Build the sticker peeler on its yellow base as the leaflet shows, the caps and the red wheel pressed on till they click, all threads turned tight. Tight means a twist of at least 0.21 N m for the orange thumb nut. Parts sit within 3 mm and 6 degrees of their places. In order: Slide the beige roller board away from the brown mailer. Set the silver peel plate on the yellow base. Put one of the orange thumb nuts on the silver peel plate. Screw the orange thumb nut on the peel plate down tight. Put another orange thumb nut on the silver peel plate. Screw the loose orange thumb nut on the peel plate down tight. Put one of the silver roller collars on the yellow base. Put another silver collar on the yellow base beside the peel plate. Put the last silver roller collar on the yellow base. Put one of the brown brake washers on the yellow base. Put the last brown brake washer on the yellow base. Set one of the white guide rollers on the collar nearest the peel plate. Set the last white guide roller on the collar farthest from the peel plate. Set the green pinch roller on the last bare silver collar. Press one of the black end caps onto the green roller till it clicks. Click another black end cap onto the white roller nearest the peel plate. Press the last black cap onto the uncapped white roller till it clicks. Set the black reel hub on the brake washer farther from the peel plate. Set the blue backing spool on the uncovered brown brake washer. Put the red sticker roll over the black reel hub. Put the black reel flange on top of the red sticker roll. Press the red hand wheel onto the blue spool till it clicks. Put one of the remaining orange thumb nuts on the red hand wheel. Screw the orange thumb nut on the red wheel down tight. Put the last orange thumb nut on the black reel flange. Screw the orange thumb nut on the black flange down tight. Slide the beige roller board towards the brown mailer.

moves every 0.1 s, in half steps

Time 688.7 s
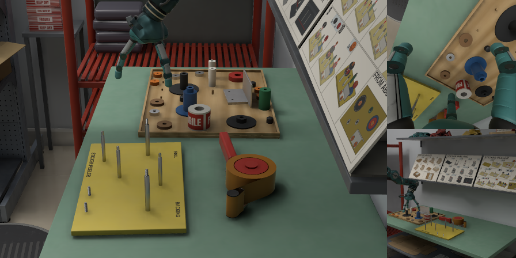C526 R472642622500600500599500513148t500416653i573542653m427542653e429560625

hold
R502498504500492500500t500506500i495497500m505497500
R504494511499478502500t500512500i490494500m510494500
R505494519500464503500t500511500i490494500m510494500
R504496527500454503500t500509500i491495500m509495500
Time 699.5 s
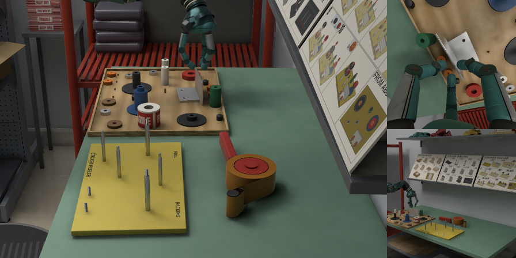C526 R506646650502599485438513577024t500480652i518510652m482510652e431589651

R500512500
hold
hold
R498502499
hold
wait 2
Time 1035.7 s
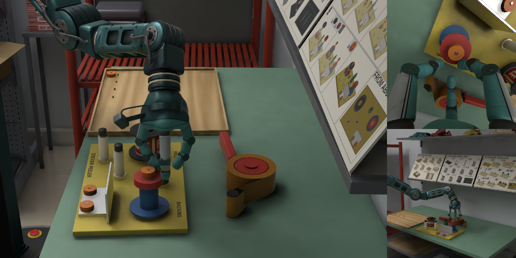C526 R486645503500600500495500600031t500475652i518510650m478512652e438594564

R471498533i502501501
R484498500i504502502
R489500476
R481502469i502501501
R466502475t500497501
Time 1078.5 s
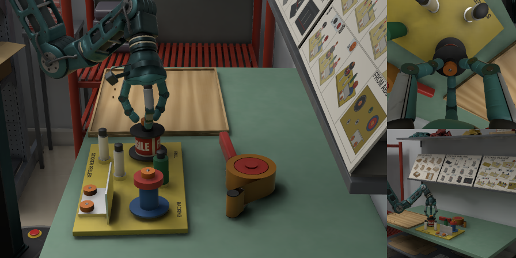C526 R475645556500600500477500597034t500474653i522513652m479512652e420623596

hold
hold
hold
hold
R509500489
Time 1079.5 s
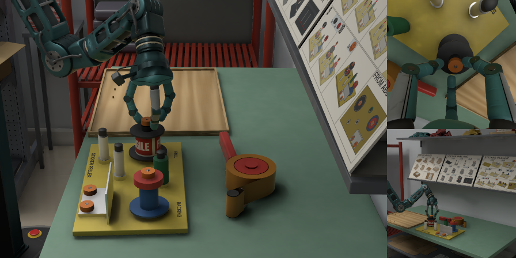C526 R478645557500600500477500597038t500475653i527516654m479512652e423622596

R540500504i492496497
R535500498i490494497
R499500520i487493496
R461500545i487493496
R458502533i496497499
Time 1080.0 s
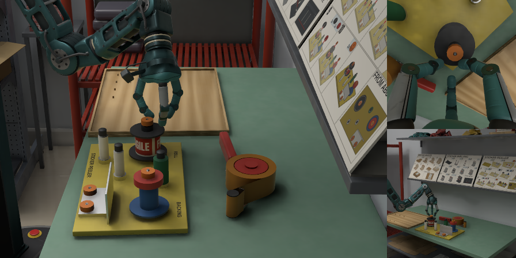C526 R482645561500600500478500597032t500475653i520512652m479512652e423622599

R480498499i502501501
R492500475i504503502
R485500467
R470500473
R462500480
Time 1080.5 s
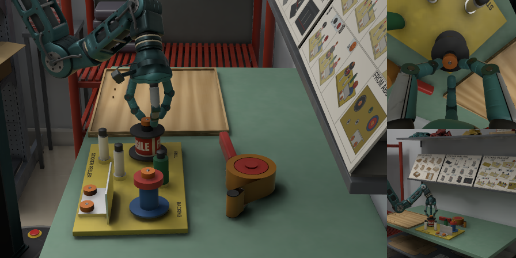C526 R477645559500600500477500597033t500474653i521512652m479512652e420623598

R486500476t500501499
R518500471t500503499
R530500488
R524502512
R525500523
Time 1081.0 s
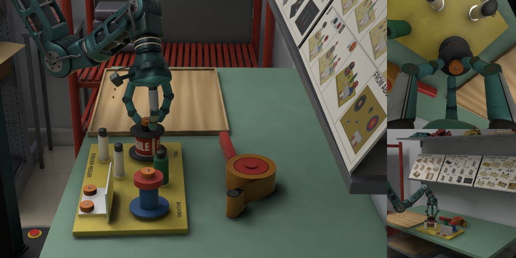C526 R477645555500600500477500597037t500475652i526515654m479512652e422622596

R535500518i495497498
R540500504i493496497
R537500499i491495497
R501500521i488493496
R461500545i487493496
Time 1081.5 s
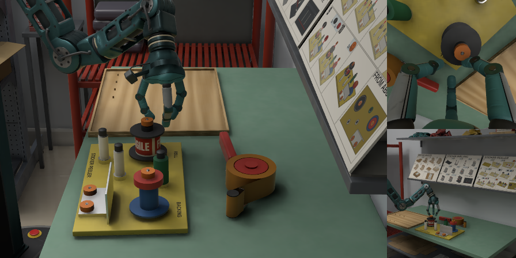C526 R484645558500600500478500597037t500475652i526515653m479512652e426620597

R455500533i495497499
R478498498i501501501
R492500475i504502502
R484502466t500499500
R470502473
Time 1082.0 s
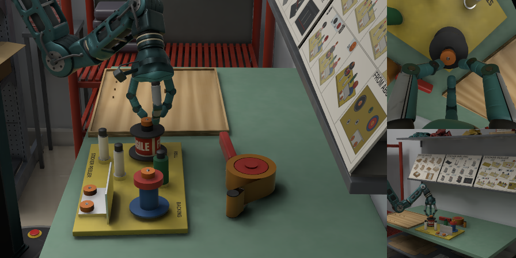C526 R478645560501600500477501597032t500475652i521512652m479512652e421623598

R462500480t500498500
R486500476t500501500
R518500471
R533500491t500502500
R531500515
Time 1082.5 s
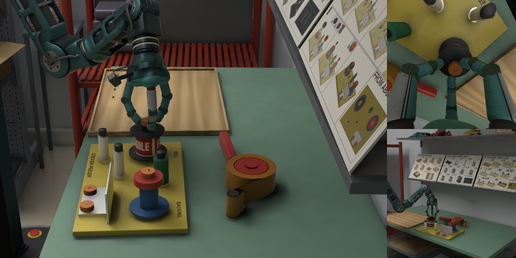C526 R476645555500600500477500597035t500474653i523513653m479512652e422622595

R542500518
R552500512i494497498
R528500520i490494497
R492502529i485491496
R463502511i490494496
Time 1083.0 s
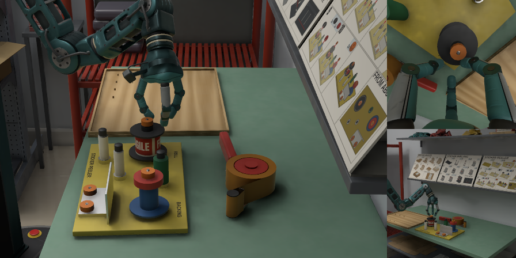C526 R483645560500600500478500597035t500475653i524514653m479512652e425621598

R454498486i499499500
R455498479i502501501
R463500485i503502501
R492502478
R520502472t500503499
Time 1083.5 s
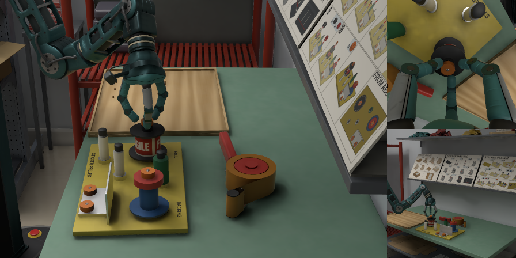C526 R474645556500600500477500597034t500474653i521512652m479512652e419623597

R530500491
R527500517
R540500520
R554500513i494497499
R531500520i491495498
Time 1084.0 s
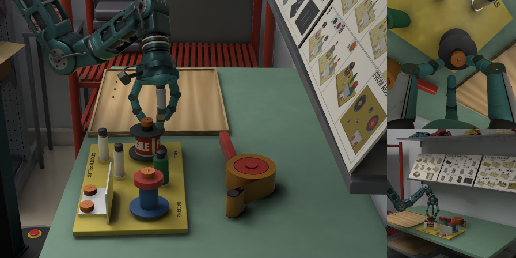C526 R481645557499600500478500597041t500475653i531518654m479512652e426620596

R491500527i486492497
R461502510i490494497
R454498486i498499499
R455498482i502501500
R464500487i503502501
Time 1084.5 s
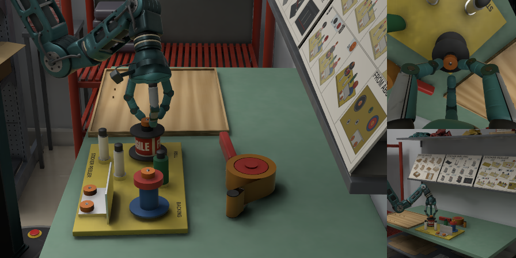C526 R476645558501600500477501597033t500473653i520511652m479512652e420623597

R491502480t500502499
R518502471
R530498491
R529500518
R542500521
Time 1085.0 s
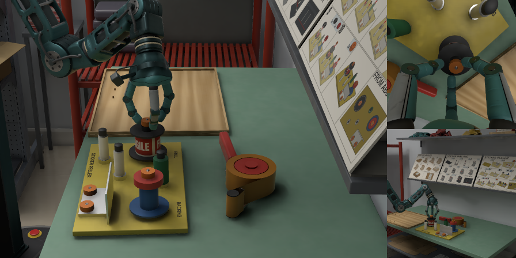C526 R477645555500600500477500597037t500475652i526515654m479512652e422622596

R554500510i494497498
R529498518i491495497
R490500528i486492496
R461502510i490494497
R454500486i499499500
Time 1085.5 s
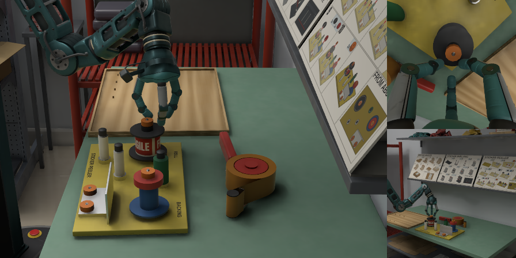C526 R480645561500600500477500597032t500475652i520511651m479512652e423622598

R455498482i502501501
R463500488
R485502490
R504502488
R512498492
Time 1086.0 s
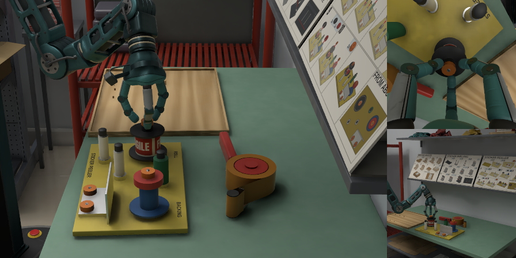C526 R474645557500600500477500597034t500474652i521512652m479512652e419623597

hold
hold
R500500500
R501500498
R507500488
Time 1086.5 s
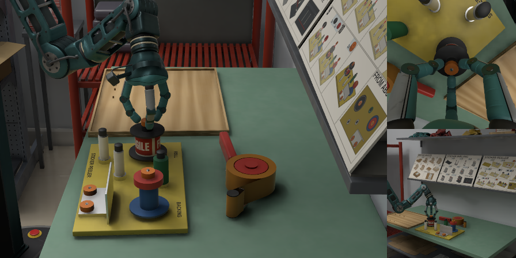C526 R475645556500600500477500597033t500475652i521512652m479512652e420623596

R517500483
R518500499
R522500520
R539500521
R554500513i493496498
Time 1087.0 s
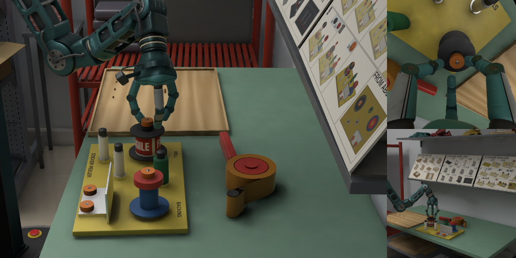C526 R479645557499600500477500597040t500475652i530517655m479512652e424621596

R531500520i490494497
R492500529i484491495
R462502513i489493496
R454500486i499499500
R455498479i503502501
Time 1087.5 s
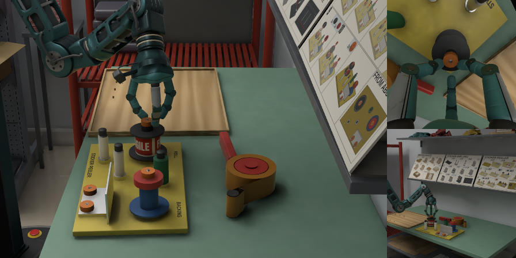C526 R477645559501600500477501597032t500474652i519511651m479512652e422622598

R463500485
R491502480i502501501
R520502472
R532498490
R527500517
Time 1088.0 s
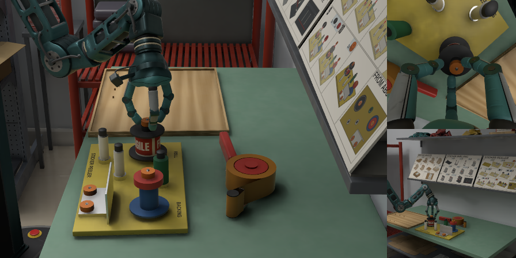C526 R477645555500600500477500597037t500475652i526515654m479512652e422622595

R540500520
R554500513i494496498
R531498520i490494497
R493500531i484491495
R463502511i488493496
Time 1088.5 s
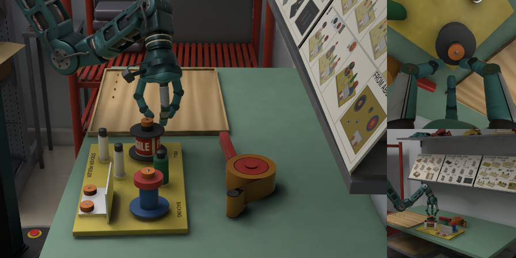C526 R482645561500600500477500597032t500475652i520512652m479512652e425621597

R454500486i498499499
R454498481i502501501
R463500485i504502501
R492502478i503502501
R520500472
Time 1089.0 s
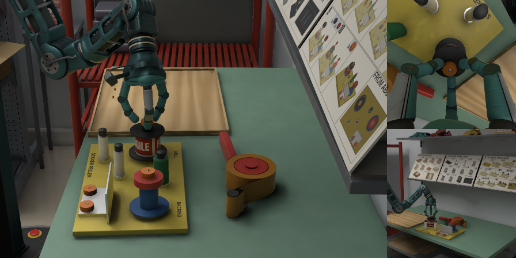C526 R475645556500600500477500597034t500474652i522513652m479512652e419623597

R530498491
R529500518
R542500521i496498499
R552500512i493496498
R529498518i490494497
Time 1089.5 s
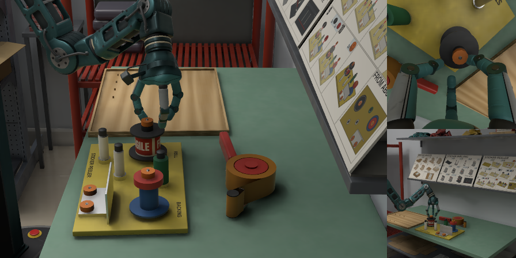C526 R483645558499600500478500597042t500475652i533519655m479512652e426620596

R492500529i484491496
R463502511i488493497
R454500486i498499500
R455498479i503501501
R460500489500498500500
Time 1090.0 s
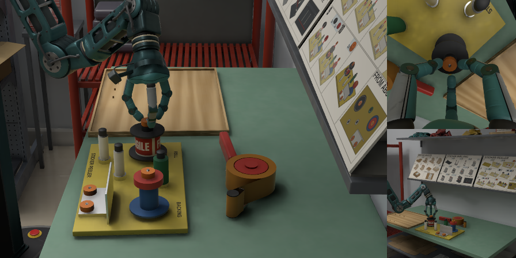C526 R475645558501600500477501597034t500473653i520512652m479512652e420623597

R478502495502484501500
R495502496502470501500
R505500497500462500500
R507500495500462500500t500503499
R508502493500462500500
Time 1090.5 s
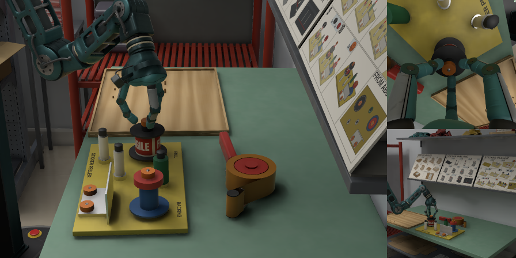C526 R474645557500600500452500588033t500475652i521512652m479512652e417624597

R508502493500464500500t500502500
R504500495500476500500t500500501
hold
Rt500499500
hold
Rt500504500i498499500m502499500
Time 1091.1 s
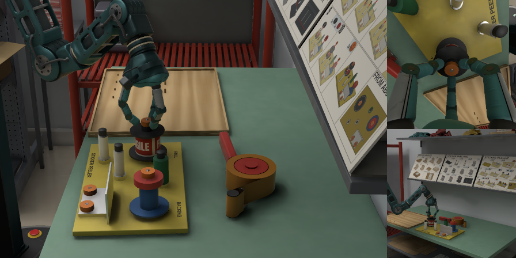C526 R475645556500600500440500580033t500475653i521512652m479512652e416624596

Rt500505500i496498500m504498500
Rt500505500
Rt500506500i496498500m504498500
Rt500501500i499500500m501500500
Rt500513493i484491491m516491491
Rt500525485i470483478m531482478
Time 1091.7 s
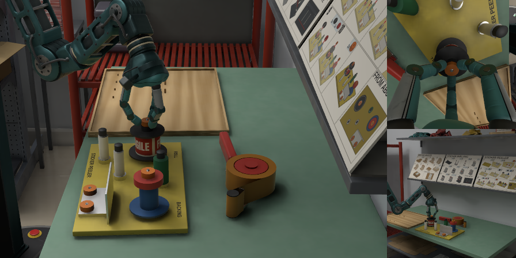C526 R475645556500600500440500580023t500481652i517510652m483510652e416624596

Rt500533478i462478467m539478467
R499500502500502500500
R499498502500514500500t500530480i463479469
R497498503500530500500
R499498504500538500500t500529481
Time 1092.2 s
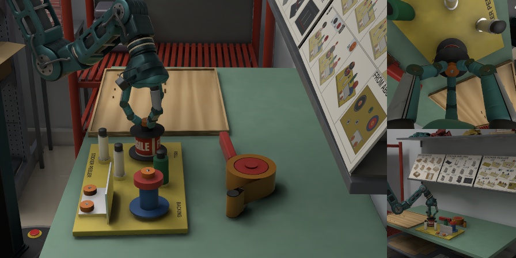C526 R475646555500600500451500587021t500483651i516509651m483510651e417624596

R500498503500538500500
R500498503500524500500
hold
hold
R500498503500516500500
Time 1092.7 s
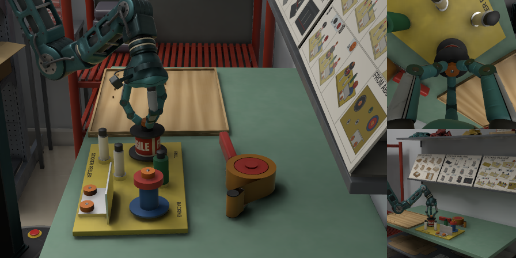C526 R475646555500600500464500593021t500483651i516509651m483510651e418624596

R500498503500532500500
R500498503500540500500
R500498503499538502500
R500498503499526502500
hold
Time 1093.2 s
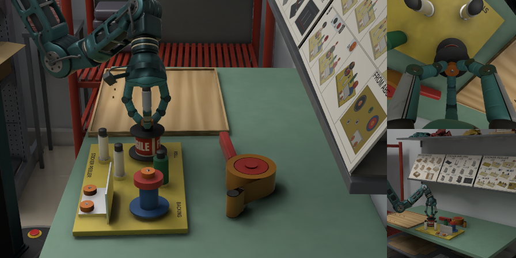C526 R475646556500600500491500600021t500483651i517510651m483510651e421622596

hold
R500498503500516500500
R500498503500530500500
R500498503500538500500
R502498501500538500500
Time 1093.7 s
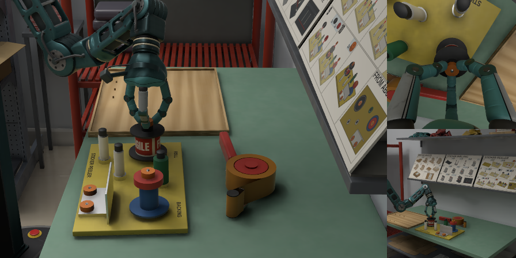C526 R475646556500600500511500599020t500483651i516510651m484509651e424621596

R500498503500526500500
Ri462480469m537480468
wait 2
Rt500516492i479489487m521488487
Rt500501500i499500500m501500500
Rt500499500i501500500m499500500
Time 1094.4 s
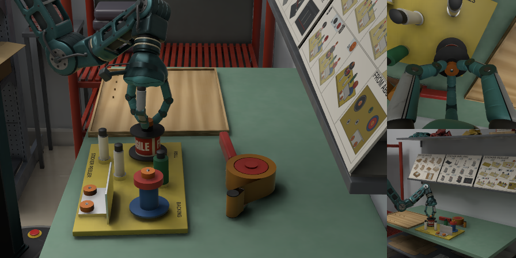C526 R475645556500600500518500598023t500481652i518510652m483510652e425620596

R500498500t500499499i501501500m499501500
Rt500499499i501501500m499501500
Rt500499499i502501499m498501499
Rt500499500
Rt500499500i501501500m499501500
R500500500500484500500t500499500
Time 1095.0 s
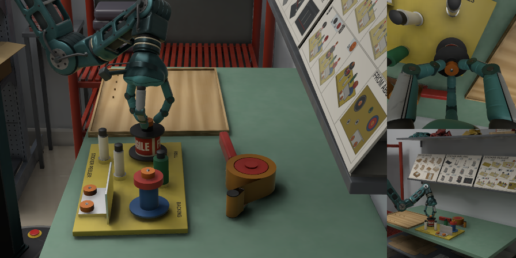C526 R475645556500600500518500598029t500478651i520512651m480511651e425620595

R500500500500454500500t500497501i501501501m498501501
R500500500500430500500i501501501m498501501
R497500500500422500500
R498500499501422498500t500498501
R500500500501422498500t500499500
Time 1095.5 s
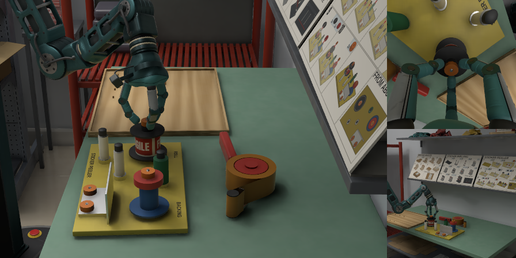C526 R475645556500600500458499591033t500475653i521512652m478512652e419623596

R500500500500438497500t500499500i501500500
R500500500498468499500
hold
hold
Rt500503500i498499500m502499500
Rt500505500i496498500m504498500
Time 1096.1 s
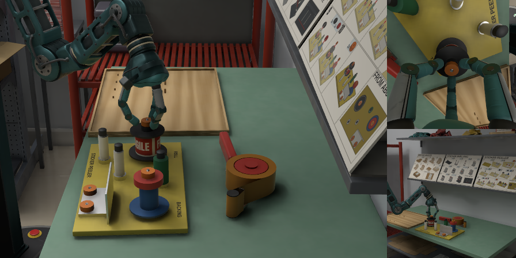C526 R475645556500600500440500580034t500474652i522513652m478512652e416625596

hold
Rt500505500i496498500m504498500
Rt500505500i496498500m502499500
Rt500501500i499500500m501500500
Rt500512494i484491491m516491491
Rt500522487i472484481m528484481
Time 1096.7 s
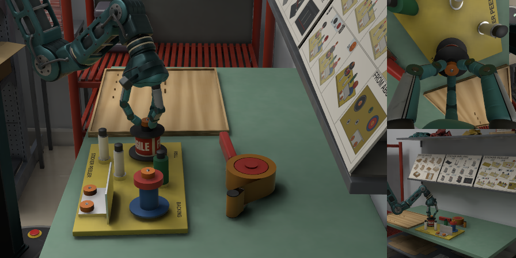C526 R475645556500600500440500580023t500481652i517510652m483510652e416625596

R500500500500502500500t500524486i471483479m530483479
R500498500500514500500t500524486i470483479m531482478
R499498502500528500500t500526484i467481475m534480474
R499498502500538500500t500529482i464480471m537479470
R500498500500538500500t500529481
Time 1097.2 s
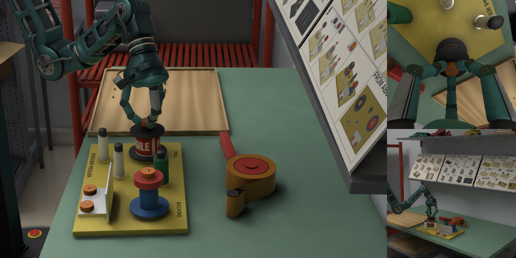C526 R475645556500600500454500589020t500482651i516509651m484509651e417624596

R500498500500524500500t500531480i463479469m537479469
R500498500500510500500
hold
hold
R499498502500518500500
R499498502500534500500
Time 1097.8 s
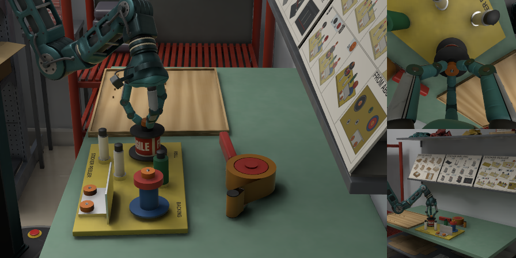C526 R475645556500600500466500594020t500482651i516509651m484509651e419624596

R499498502500544500500
R500498500500542500500
R499498502500528500500
Rt500527482i461478468m538479468
hold
